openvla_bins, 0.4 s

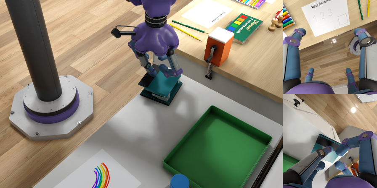R 37 -70 974, -1 69 72, 71 -51 49, 13, tips 0 1 178, 34 0 132, 0 34 132, -34 0 132. L 226 -560 1405, -1 69 72, -27 70 -67, 195, tips 0 110 179, 110 0 179, 0 -110 179, -110 0 179. Camera 720, 1 -69 -72

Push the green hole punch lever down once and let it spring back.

127 133 134 128 128 128 20 128 127 128 128 128 128 128 128 128 128 128 128 128 128 128 128 128 128 255 128 128 128 128 128 128 128 128 128 128 128 128
